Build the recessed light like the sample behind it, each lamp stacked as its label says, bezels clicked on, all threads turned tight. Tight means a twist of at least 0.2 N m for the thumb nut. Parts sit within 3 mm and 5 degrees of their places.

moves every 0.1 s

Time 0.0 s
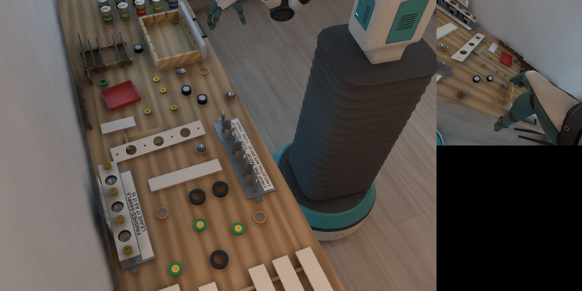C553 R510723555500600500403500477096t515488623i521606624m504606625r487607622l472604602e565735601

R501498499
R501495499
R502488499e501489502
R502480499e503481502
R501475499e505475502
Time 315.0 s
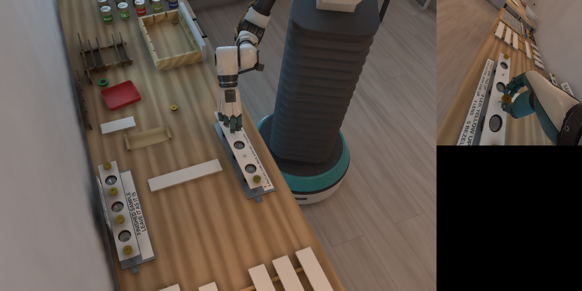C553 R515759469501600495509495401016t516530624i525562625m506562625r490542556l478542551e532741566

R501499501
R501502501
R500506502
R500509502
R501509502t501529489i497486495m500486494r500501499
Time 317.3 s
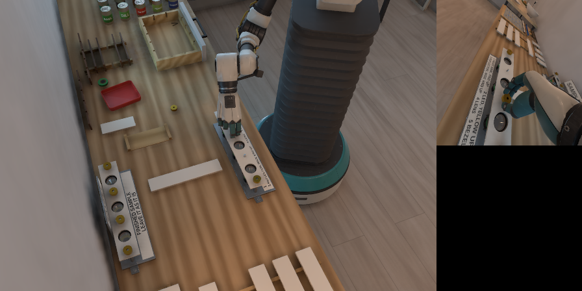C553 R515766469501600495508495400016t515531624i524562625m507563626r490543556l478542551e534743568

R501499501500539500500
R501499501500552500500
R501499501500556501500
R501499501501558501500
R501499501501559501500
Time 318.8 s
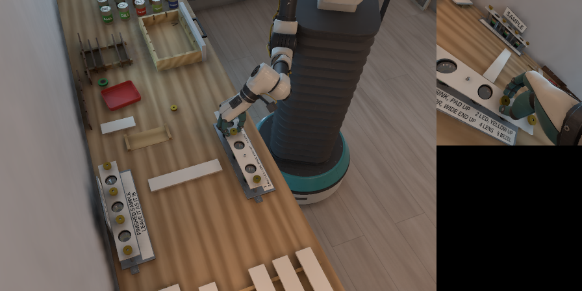C553 R513766469496600498408496462024t518521626i524561625m507560625r490543556l478542551e561743551

R522499476500495500500t500506498i500505500m500507500r500499502l500500502
R528498496500495500500t500505499i499503500r500498506l501498505
R519499526500496500500r500499504l501497505
R500498544499496501500r500499507l501498505
R478497544499496500500m499500500l500500503
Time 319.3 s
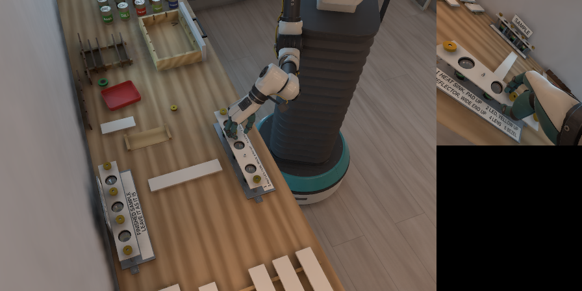C553 R520766469496600497411495455033t516525624i524568625m509580628r490541561l479539556e568745554

R467500532501496500500m497487497r500499505l500500502
R472499504501496500500i496489499m499492498r500500502l500500502
R485498474500496500500m500498500r500500501
R508498456500496500500i500499500
R527499457501496500500i501501500m500501500
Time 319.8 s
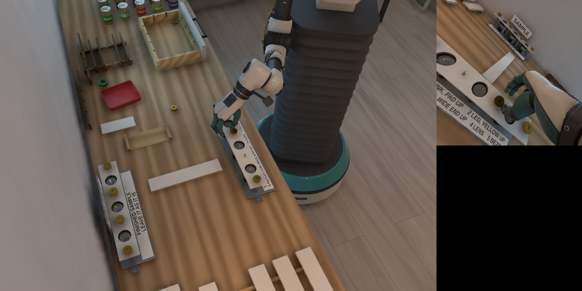C553 R510767469496600498414496448028t509524624i523567625m506567625r490540566l478539559e558744554

R537498475499496500500
R534497497498496500500t517510501
R514500527500496500500t505504500
R491499544500496500500t500501500
R471498541500496500500
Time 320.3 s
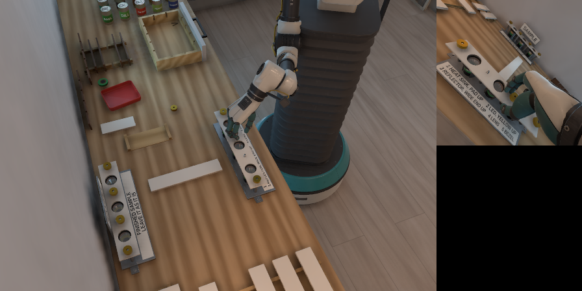C553 R520766469496600497419495442033t517525624i524569625m509579628r490540566l478540559e566746557

R462500528501497500500m497488497
R472499501501497500500i497490498m499493498
R490498473500497500500i499496499m500499500
R515498458500496500500i499499500
R534498460500496500500
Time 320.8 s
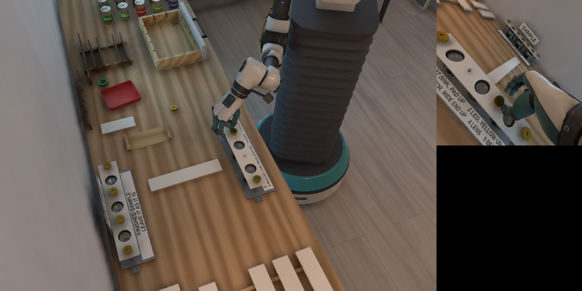C553 R510767468496600498422496437029t509524624i524568625m506568625r490540566l478540559e556745556

R540498480499496500500
R534497502499496500500t515511500
R508500530500496501500t504504500
R485499543500496500500t501501500
R466499536500496500500
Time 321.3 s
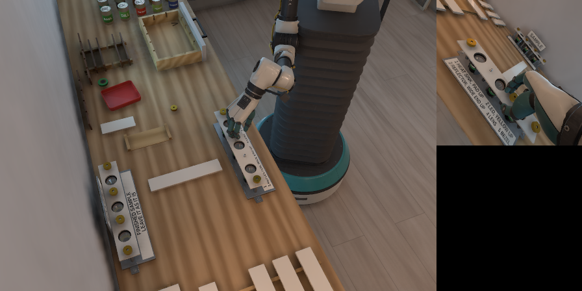C553 R520766470496600496428495431033t516526624i523568625m509579628r490540566l478540559e563747560

R459500523501497500500t499500500m497488497
R472500497501497500500i498490499m499492498
R494497471500496500500m500499500
R521498460500496500500
R539498465500496500500
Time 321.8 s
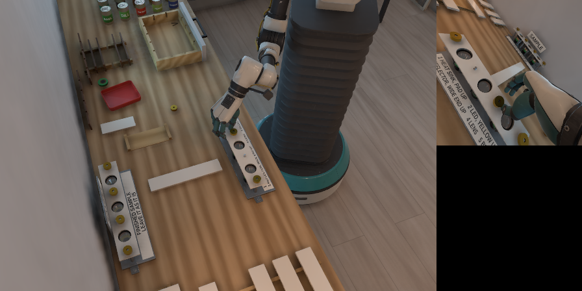C553 R510767467497600497432496427029t508524624i524568625m506568625r490540566l478540559e554745558

R542498487499496500500
R533497507499496500500t515510500i500501500
R504500531500497500500t504504500
R479499540500497500500t501501500
R461499531500496500500t499500500
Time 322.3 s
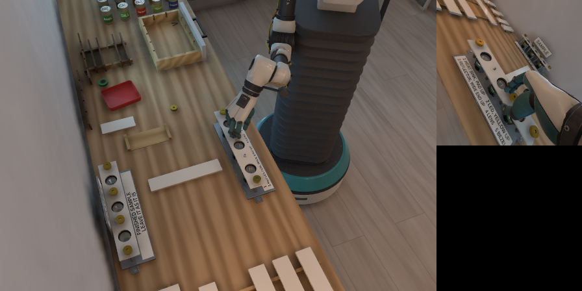C553 R520766470497600496438495422033t516526624i524569626m509579628r490540566l478540559e560748563

R456500516501496500500m497488497
R473499492501496500500i497489499m499492498
R497497471500497500500i499496499m500499499
R527498464500497500500i500499500
R544498471500496500500m500501500
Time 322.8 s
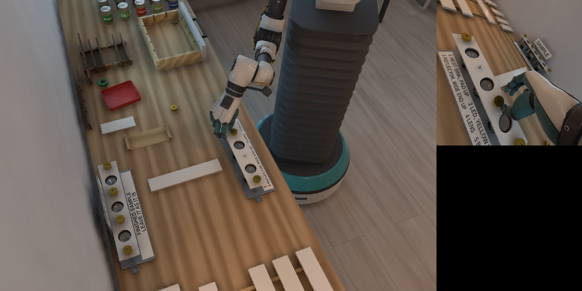C553 R510767467497600497443496418028t509524624i524567625m506568625r490540566l478540559e551745559

R544498492499495500500
R530498512499496500500t514511501m500500501
R500500531500497500500t503504500
R474499536500496500500t500501500
R457498525500496500500
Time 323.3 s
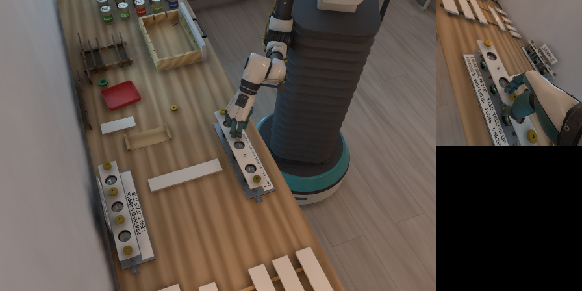C553 R520766471498600495449495414032t516526625i524568626m509579628r490540566l478540559e556748565

R454500511501497500500m497489497
R475500489501497500500m499493498
R502497470500496500500m500499499
R532497467500496500500
R547498476500496500500m500501500
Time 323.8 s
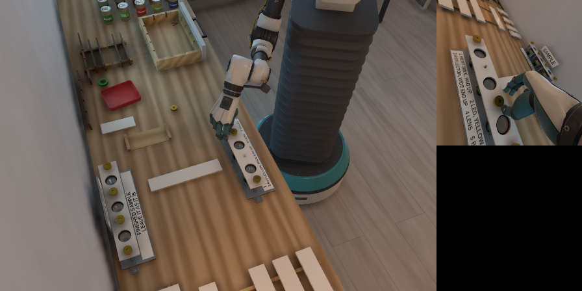C553 R511767466498600497455496411029t508523624i524568626m506568625r490540566l478540559e548745561

R544499498499496500500t507502500
R528498516499496500500t513511500
R496500532500497500500t503504500
R469498532500496500500t500501500
R455498518500496500500
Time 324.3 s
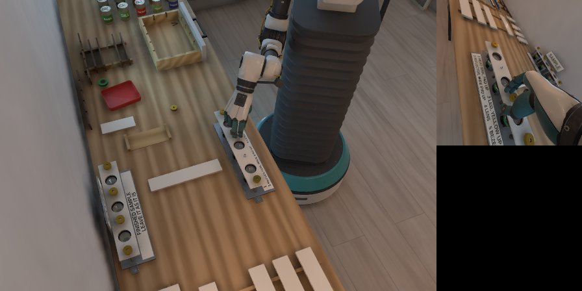C553 R519767472499600495462495408032t516526625i524568626m509579627r490540566l478540559e551748568

R453500503501497500500m497488498
R475500486501497500500i497490498m499492498
R506497471500496500500m500498500
R537497472500496501500i499500500
R551497483499496500500m500501501
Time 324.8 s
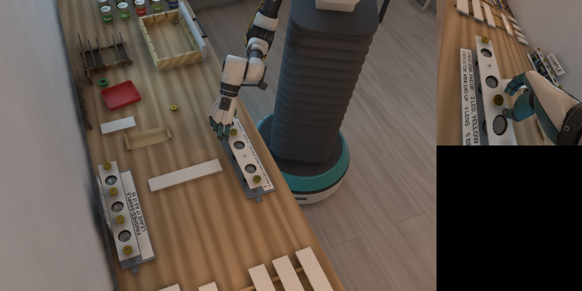C553 R511767466499600496468496405032t509520625i524567625m506567625r490540566l478540559e545745562

R544498503499496500500t507506499i500501500m500501500
R524498520499496500500t511512499
R491499531500497500500t503503500
R465499528500496500500t499500500
R457498511500496500500
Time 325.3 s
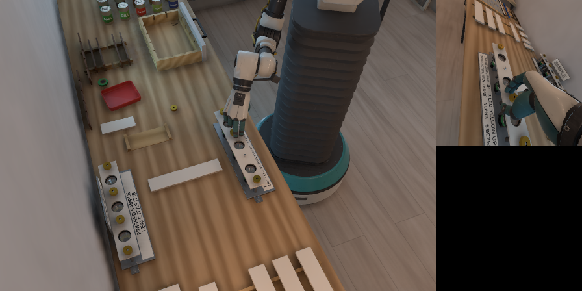C553 R518766472499600495476495403032t516526624i524568625m509579628r490540566l478540559e545747570

R462500495501497500500m497488497
R485499484501497500500i497490499m499493498
R510497479500496500500m500498500
R532497484500496500500i500499500m500500501
R540498493500496501500
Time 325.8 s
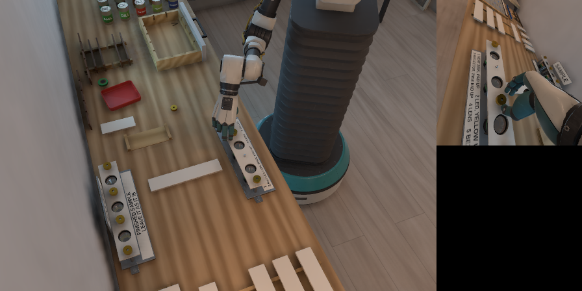C553 R513767467499600496482496402029t511523624i523568625m506568625r490540566l478540559e541744564

R533498505499496500500t505502500m500501500
R516498514499496500500t506506500
R489499519500496500500t501502500
R470499516500496500500
R463499504500496500500t499499500
